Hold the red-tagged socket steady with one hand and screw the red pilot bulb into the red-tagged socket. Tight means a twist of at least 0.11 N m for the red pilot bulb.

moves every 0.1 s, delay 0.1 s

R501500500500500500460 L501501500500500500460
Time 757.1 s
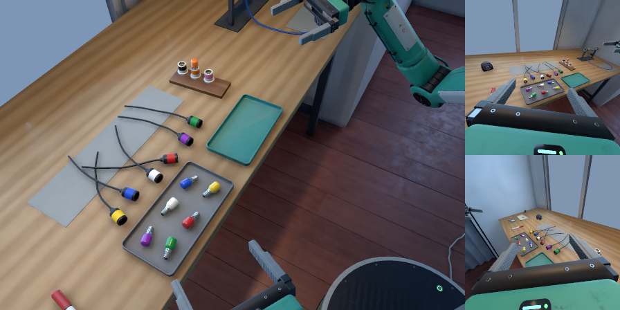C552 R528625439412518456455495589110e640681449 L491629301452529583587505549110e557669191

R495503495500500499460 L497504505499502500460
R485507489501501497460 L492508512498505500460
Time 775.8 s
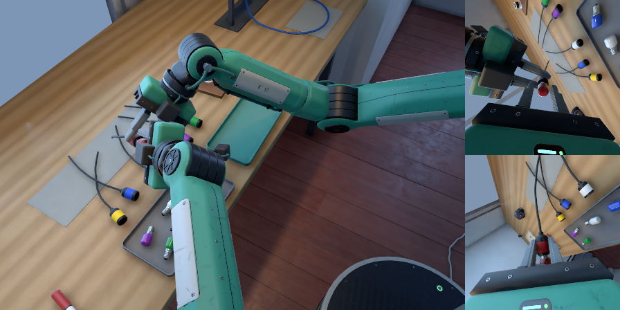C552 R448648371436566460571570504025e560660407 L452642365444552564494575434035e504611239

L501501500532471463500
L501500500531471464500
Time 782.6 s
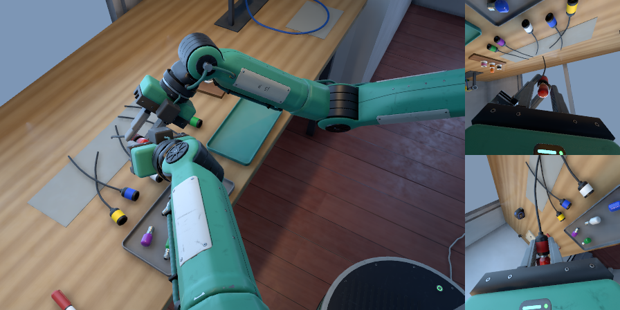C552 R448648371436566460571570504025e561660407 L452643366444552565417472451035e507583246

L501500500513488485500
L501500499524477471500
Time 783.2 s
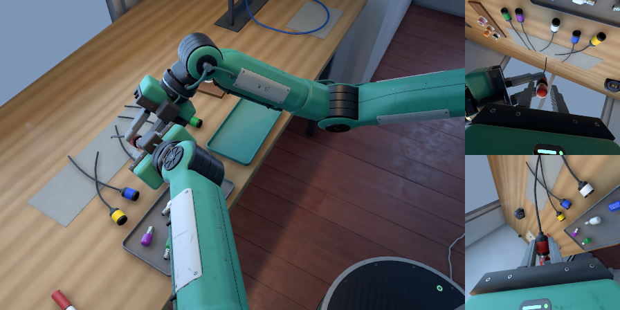C552 R448648371436566460571570504025e561660407 L452643365444552564444534424035e505599241

L500500500531471464500
L501501500531471463500
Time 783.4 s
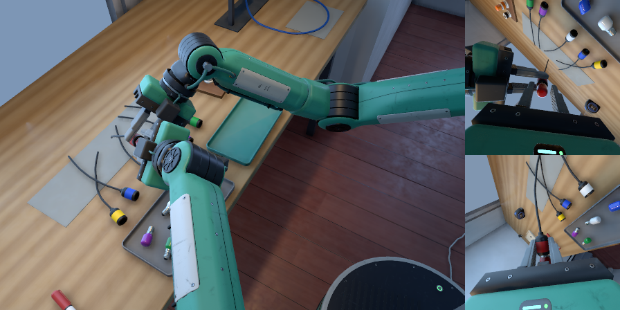C552 R448647371436566460571571504025e561659407 L452643366444552565474563427035e504606240

L501500500532471463500e501533500
L501500500532471464500
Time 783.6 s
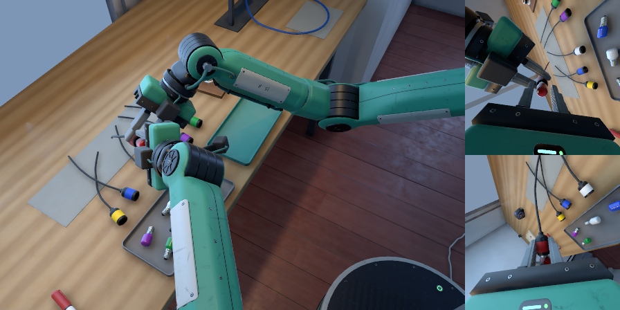C552 R448648371436566460571570504025e561659407 L452643366444552565508581442035e504614240

L501499500531471464500
L501499500531471463500
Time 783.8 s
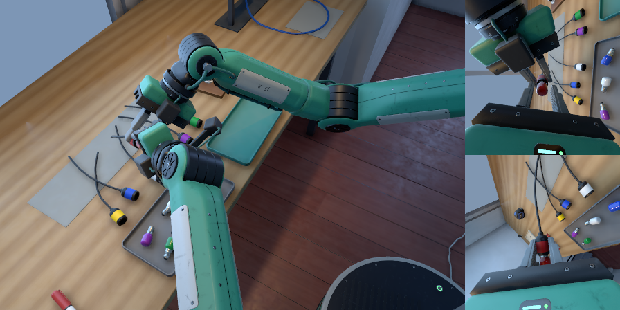C552 R448648371436566460571570504025e561660407 L452643366444552565541585467035e505621240

L501500500531471463500e504530507
L501501500532471464500
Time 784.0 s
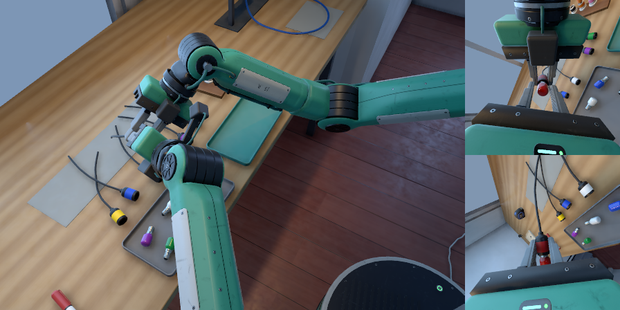C552 R448648371436566460571570504025e561660407 L452643366444552565567574497035e505628241

L501500500532471464500
L501501500531471463500
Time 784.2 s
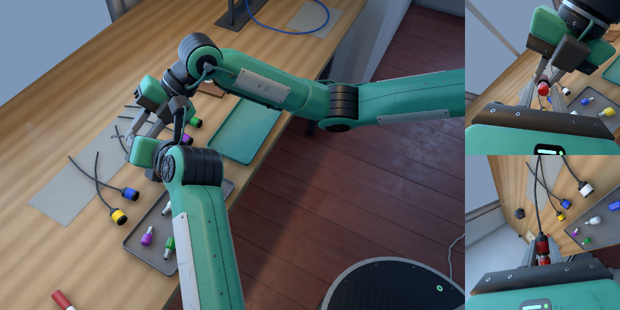C552 R448648371436566460571570504025e561660407 L452643366444552565581551529035e507634242

L501500500531470463500
L501500501531470464500e509529515
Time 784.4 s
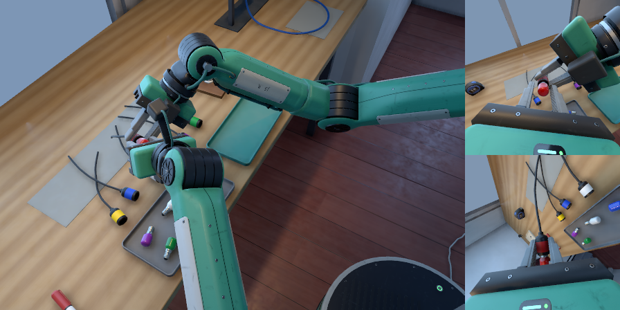C552 R448648371436566460571570504025e561660407 L452643366444552565580510560035e509645246

L501500500532471464500
L501500500532471463500
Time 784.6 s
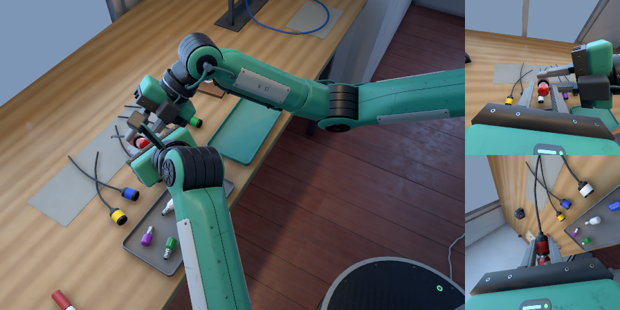C552 R448648371436566460571570504025e561660407 L452643366444552565568484572035e510648248

L501501500531471463500
L500501500531471463500
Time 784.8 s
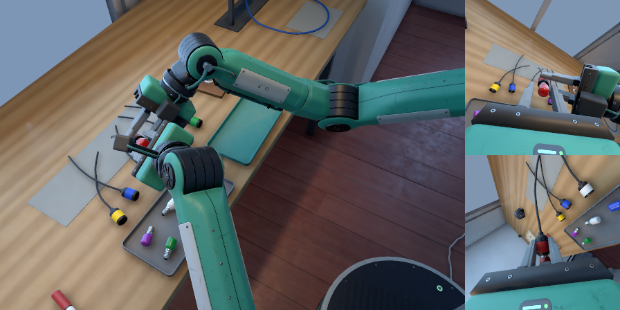C552 R448648371436566460571570504025e561660407 L453643366444552565543451576035e513654251

L501501500531471464500
L501500500531470464500
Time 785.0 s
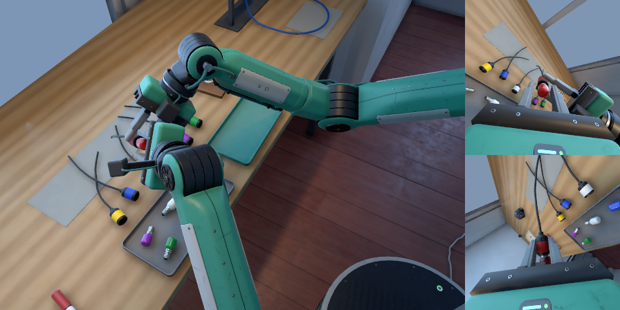C552 R448648372436566460571570504025e561660407 L452643366445552565511427568035e516661256

L501500500532470463500
L501501500532470463500
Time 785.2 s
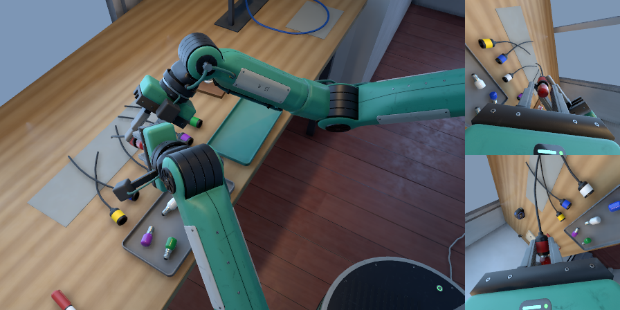C552 R448648371436566460571570504025e561660407 L453643366444552565477415548035e520667262

L501501500531470463500e520520534
L501501500529473466500
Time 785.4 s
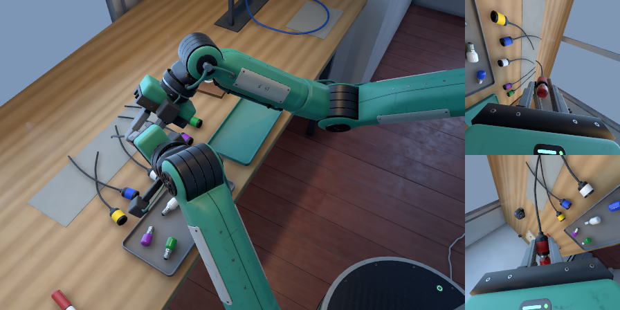C552 R448648371436566460571570504025e561660407 L453643366444552565446418519035e524672270

L501501500518483479500
L501501500507493492500
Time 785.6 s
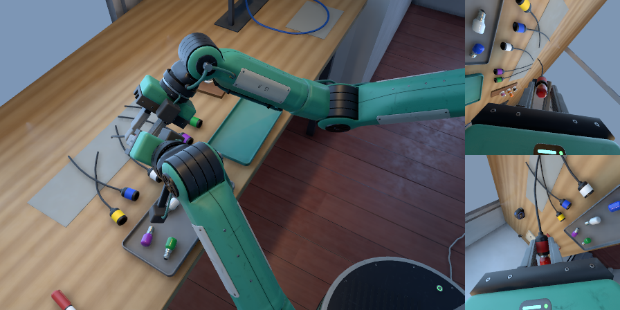C552 R448648372436566460571570504025e561660407 L453643366444552565426434489035e528676277

hold
L501500499500500501481
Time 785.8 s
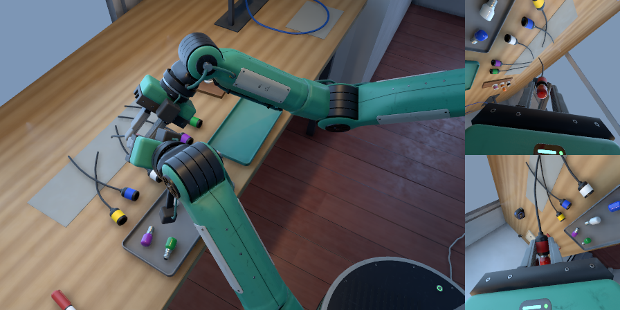C552 R448648372436566460571570504025e561660407 L453643366444552565422440481035e530677279

hold
hold
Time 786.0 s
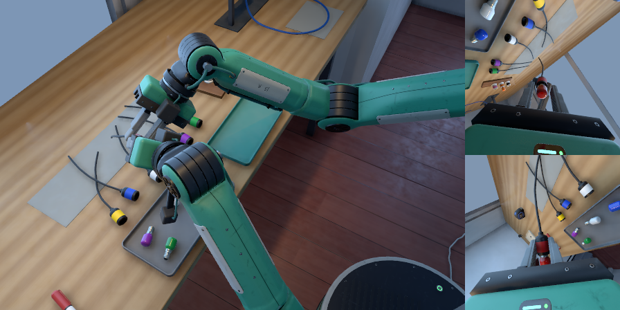C552 R448648371436566460571570504025e561660407 L453643366444552565422440481026e530677279

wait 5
L501499499
hold
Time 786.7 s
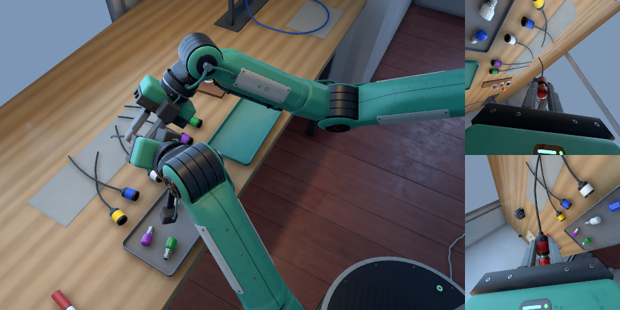C552 R448648371436566460571571504025e561660407 L453643366444552565423440481021e530677279

hold
L501499500487511515500
L501499500475523530500
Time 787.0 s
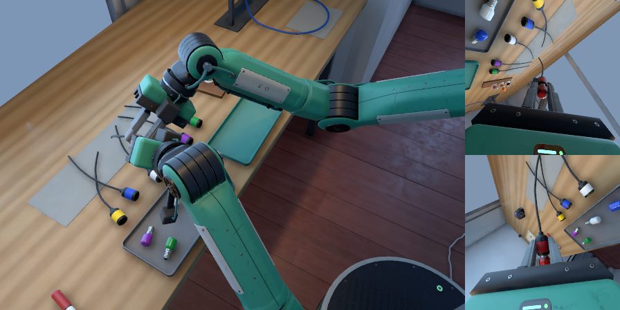C552 R448648371436566460571571504025e561660407 L453643366444552565423438483021e530677279

L502499500469529536500
L502500500469529536500
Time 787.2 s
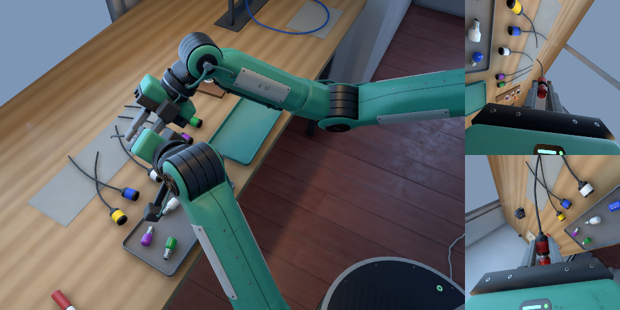C552 R448648372436566460571571504025e561660407 L453643366444552565441420513021e526674272

L503500501469529536500
L503500500469529536500
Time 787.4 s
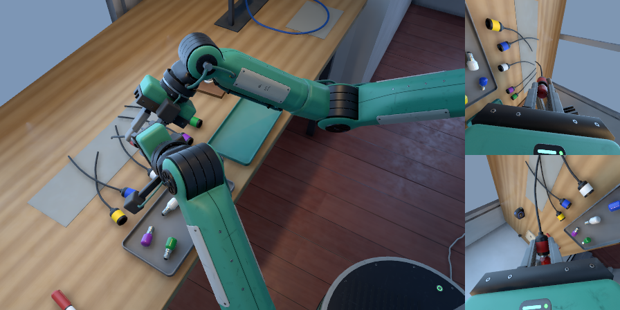C552 R448648371437566460571570504025e561660407 L452643366444551565469414541021e521669265

L503500500469528536500
L503501500469528536500
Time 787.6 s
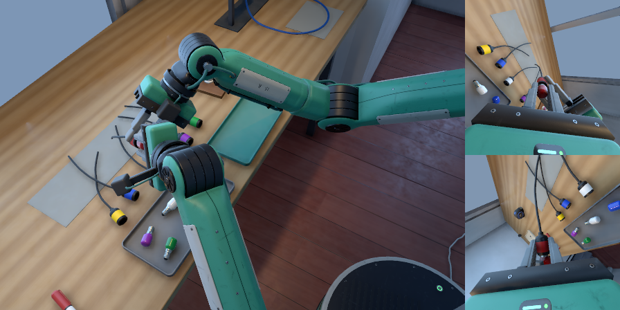C552 R448648371437566460571570504025e561660407 L452643366444551565502422563021e517664259

L503501500468529536500
L503502500468529536500
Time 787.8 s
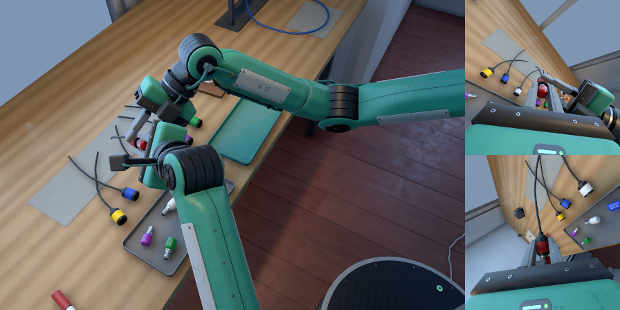C552 R448648371437566460571571504025e561660407 L452643366444551565534443575021e514658254

L503502500468528536500
L502502499469528536500
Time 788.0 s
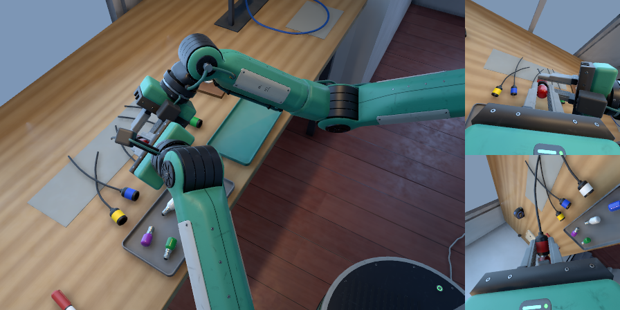C552 R448648371437566460571570504025e561660406 L452643366444551565562473574021e511651250

L502502499468528536500
L502502498468528536500e491465487
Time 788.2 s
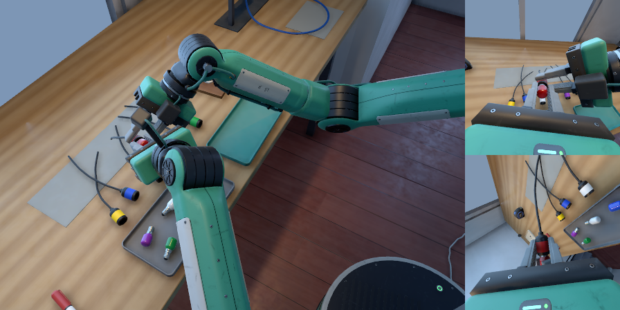C552 R448648371437566460571571504025e561660406 L452643366444551565579508561021e509645246

L501502499468528536500
L501502498469528537500
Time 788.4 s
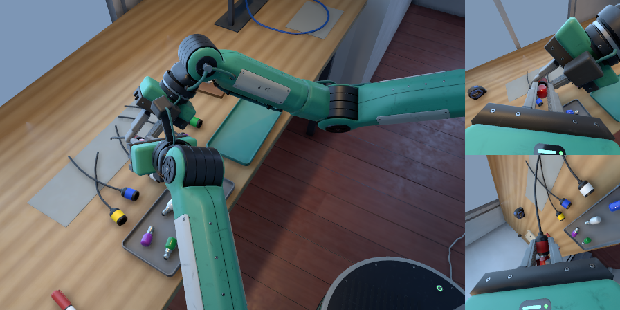C552 R448648371436566460571571504025e561660406 L452643366444551565583541539021e507638244

L500502498469528537500
L500501498469527537500
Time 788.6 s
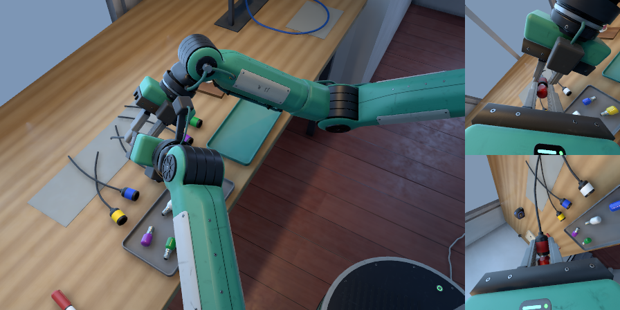C552 R447648371436566460571571504025e561660406 L453643366445551566573567510021e506632242

L500501498468527537500
L500501498469527537500e497465497
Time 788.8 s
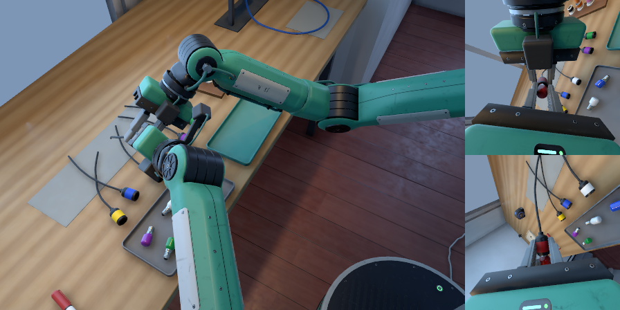C552 R447648371436566460571571504025e561660406 L453643366445551565552583479021e505625241

L499501498469527537500
L499500498469528537500
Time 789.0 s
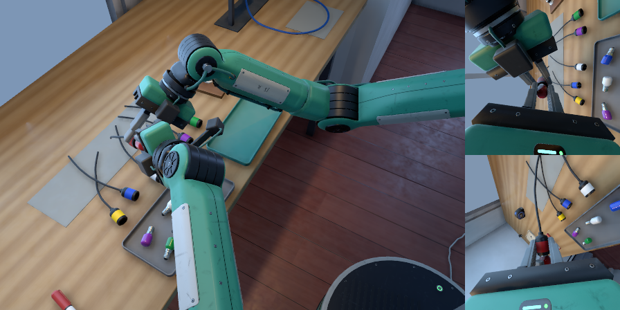C552 R447648371436566460570571504025e561660406 L453643366444551565522585452021e504618240

L499500499469528537500
L499500499469528537500
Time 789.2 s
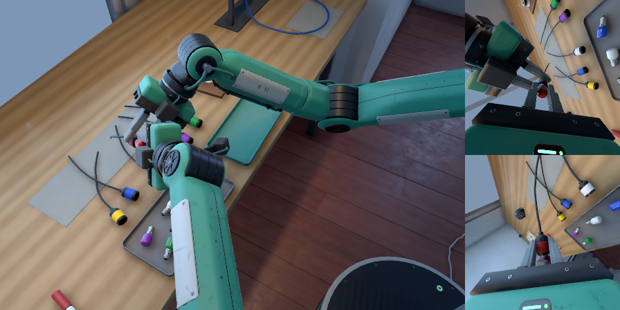C552 R447648371436566460571571503025e561660406 L452643366445552565489573433021e504611240

L500500500469528537500e502462507
L500500500469528537500
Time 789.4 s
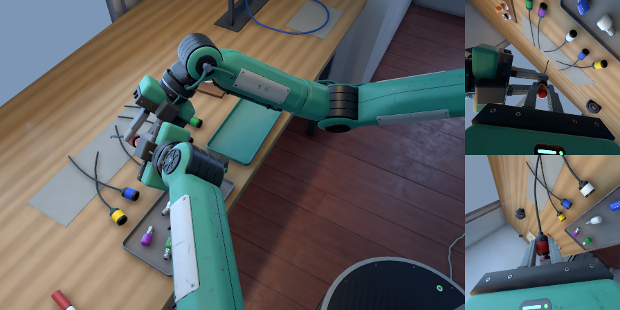C552 R447648371436566460571571503025e561660406 L452644366445552565457549424021e504605240

L500499500469528537500
L501500500470527536500
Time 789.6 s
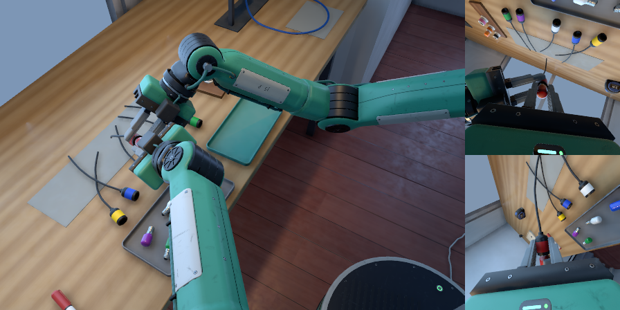C552 R447648371436566460571571503025e561660406 L452643366444552565433518428021e505596242

L501501500475523530500e506466513
L502501501482517521500
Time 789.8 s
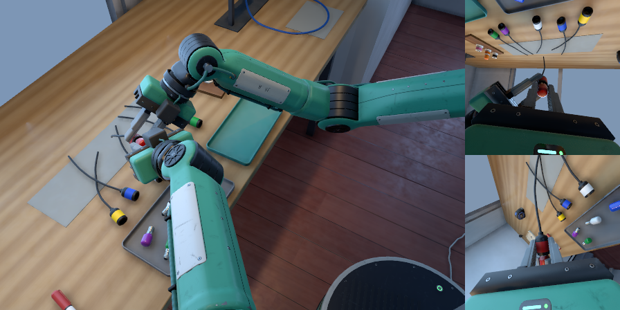C552 R448648371436566461571571503025e561660406 L451643365443552564420485442021e506589244

L502500501490510512500
L502501500495505506500
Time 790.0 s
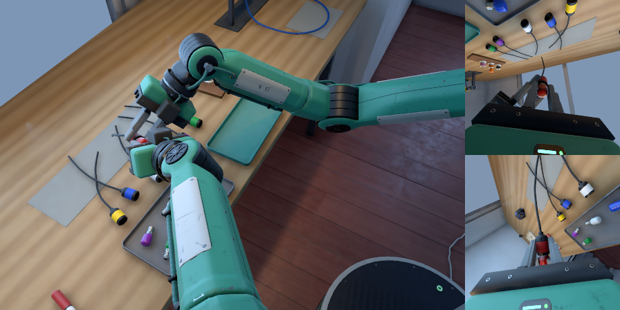C552 R448648372436566460570571503025e561660407 L451643365444552565417469453021e507584246

L502501500497503503500
L502501500498502503500
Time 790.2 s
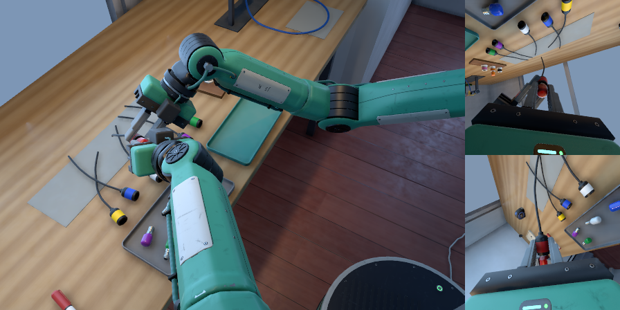C552 R448648372436566460570571503025e561660407 L451643365444552565417466456021e508582246

L502501501498502503500
L501501501498502502500
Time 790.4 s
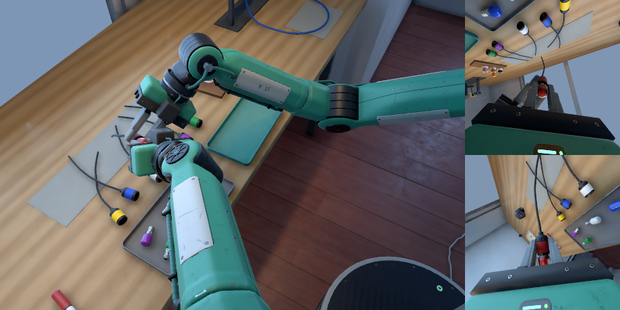C552 R448648372436566460570571504025e561660407 L452643365444551565417464457021e508582247

hold
L502500501499500501500
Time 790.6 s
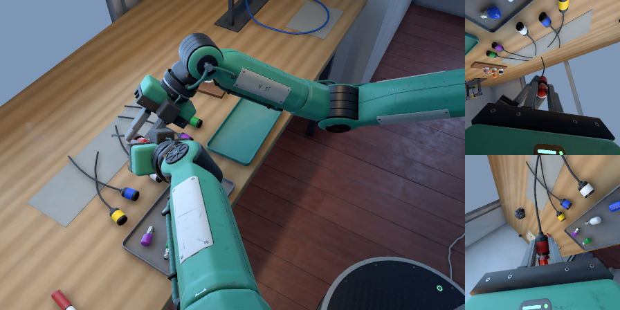C552 R448648372436566460570571504025e561660407 L451643365444552565417463458021e508582247

hold
hold
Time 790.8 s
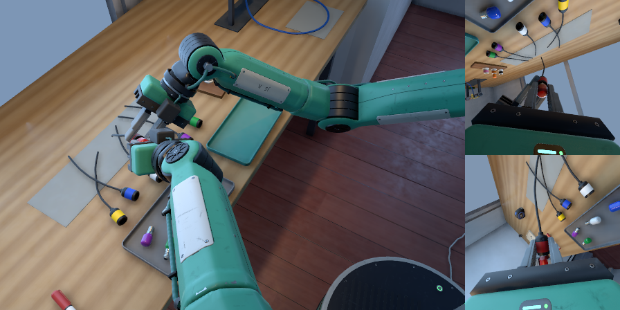C552 R448648372436566460570571504025e561660407 L451643365444552565417462458021e508581247

hold
L501501500499501500519
hold
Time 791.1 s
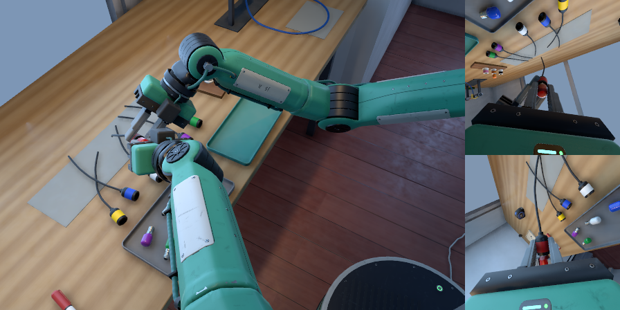C552 R448648372436566460570571504025e561660407 L451643365444552565417462458021e508581247

L501500501500500501500
L501500500
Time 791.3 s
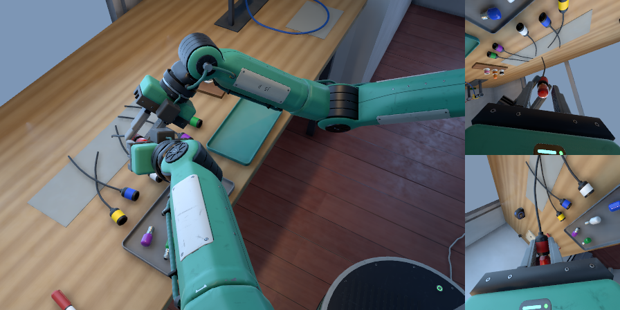C552 R448648371436566460571571504025e561660407 L452643366444552565417462459040e508581247

L502500498
L507495493
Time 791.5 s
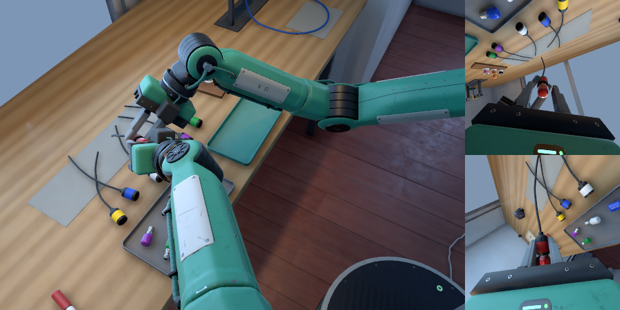C552 R448648371436566460571570504025e561660407 L452643365444552565417462459040e508581247

L512490487
L516484479
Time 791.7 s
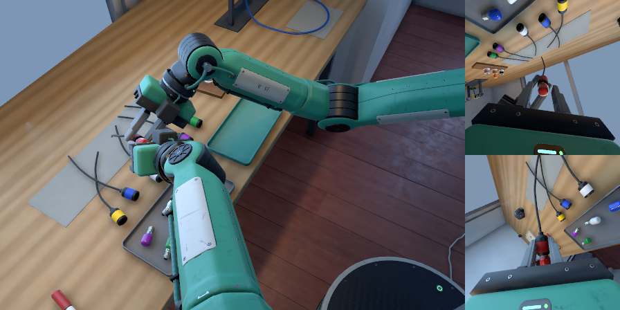C552 R448648371436566460571570504025e561660407 L453642364444552565417462459040e508581246

L519482473
R502501502503497500500 L520481469
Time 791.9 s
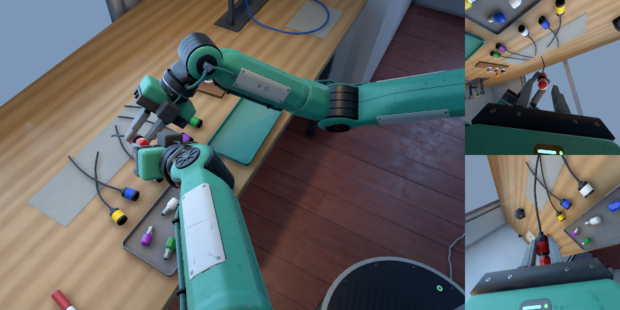C552 R448648371436566460571570504025e561660407 L457638359444551565417462458040e510579241

R503501504507494500500 L518482468
R503502507511491500500 L514485470
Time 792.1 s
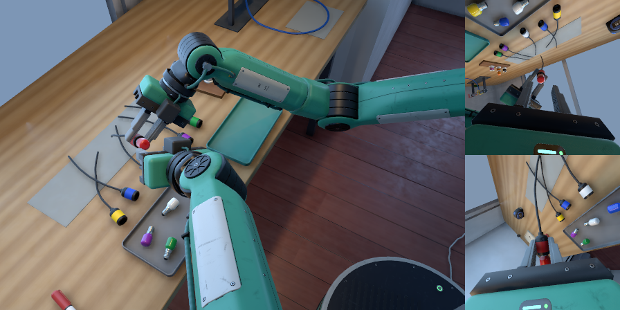C552 R448648372438567460571570508025e561659407 L461634352444551565417462458040e512576234

R504503510513489500500 L510489474
R504504512514488500500 L507492480
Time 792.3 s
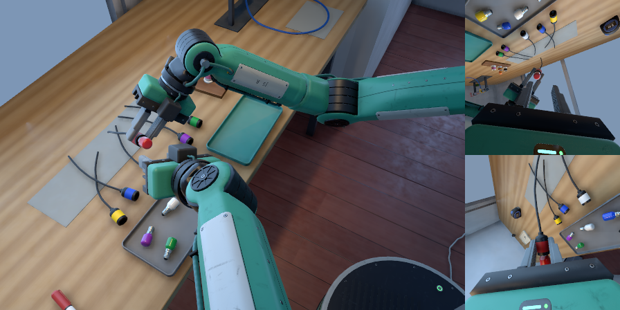C552 R448648373440571462570569519025e560657409 L463631346444551565417462458040e516574227

R504504512515488500500 L504495485
R504506513515488499500 L503498492e505493495
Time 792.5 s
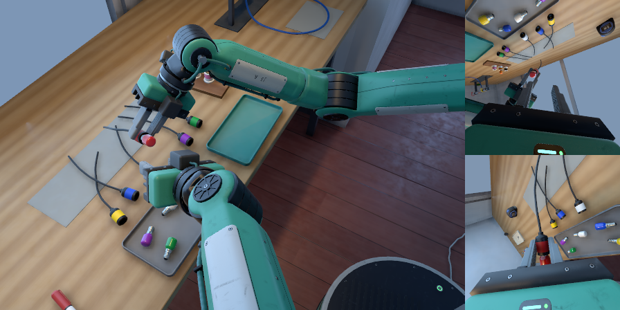C552 R449649376444575464567566533025e559654411 L465630342444551565417462458040e518572222

R505507515515489499500 Le502495501
R505509516514488500500
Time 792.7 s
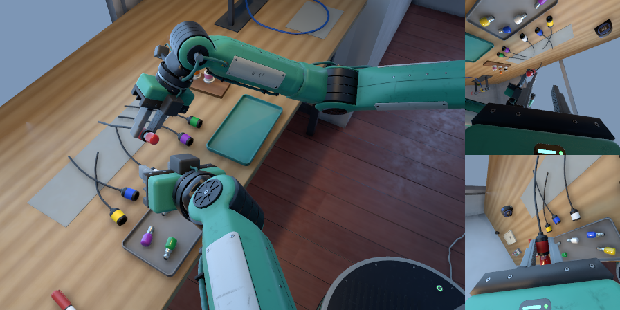C552 R450650378447579468564561546025e559651413 L465629340444551565417462458040e519571220

R505510516514488500500
R505511516514488499500 L501500500
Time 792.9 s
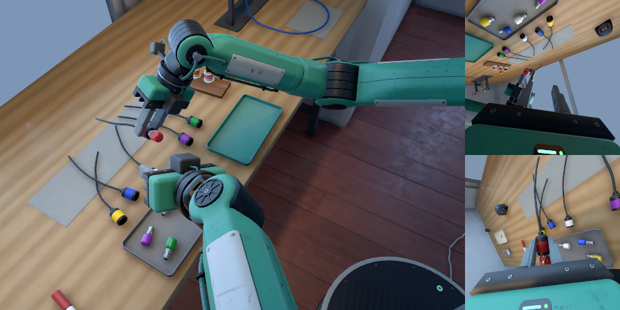C552 R450652382450582472560556557025e559649415 L465629341444552565417462458040e519571220

R505513515515488500500
R504515516515488500500
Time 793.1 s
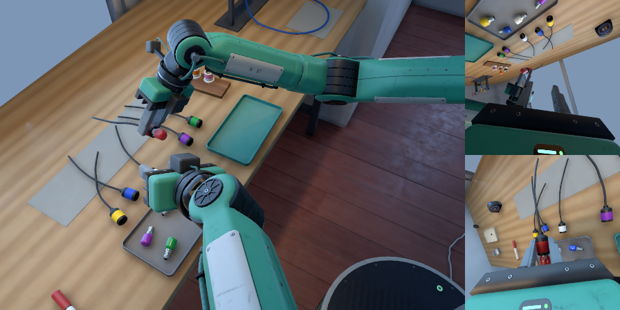C552 R451655385453585476554549568025e559648417 L465629341444552565417462458040e519571220

R504517516515488500500
R504519515514488499500
